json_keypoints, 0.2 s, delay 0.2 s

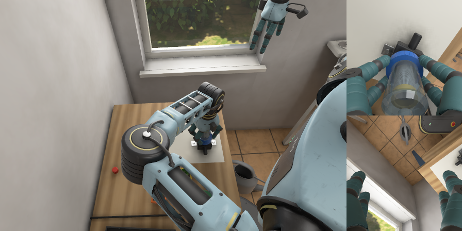R 349 -398 1114, 0 0 -100, 0 100 0, 112, tips 19 -66 131, 19 66 131, -19 66 131, -19 -66 131. L 371 -81 860, 0 0 -100, -42 -91 0, 39, tips 19 28 131, 19 -28 131, -19 -28 131, -19 29 131. Base. Camera 164 316 1555, 41 -45 -79, -78 -63 -4
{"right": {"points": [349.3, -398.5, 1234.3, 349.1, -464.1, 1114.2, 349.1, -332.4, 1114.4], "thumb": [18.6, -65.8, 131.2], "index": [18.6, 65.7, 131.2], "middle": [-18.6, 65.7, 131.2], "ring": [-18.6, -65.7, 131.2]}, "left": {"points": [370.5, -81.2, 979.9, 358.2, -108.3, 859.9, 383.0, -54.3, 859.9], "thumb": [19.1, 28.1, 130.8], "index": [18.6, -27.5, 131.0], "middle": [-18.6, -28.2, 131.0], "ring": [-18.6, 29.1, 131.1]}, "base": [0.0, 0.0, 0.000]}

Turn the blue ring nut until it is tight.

{"right": {"points": [349.0, -398.3, 1234.4, 348.9, -464.1, 1114.4, 348.8, -332.4, 1114.5]}, "left": {"points": [370.9, -81.8, 979.9, 351.4, -91.1, 859.9, 390.1, -72.0, 859.9], "thumb": [18.6, 4.4, 121.4], "index": [18.6, 8.1, 114.4], "middle": [-18.6, 8.8, 115.0], "ring": [-18.6, -9.1, 113.3]}, "base": [-0.1, 0.0, 0.000]}
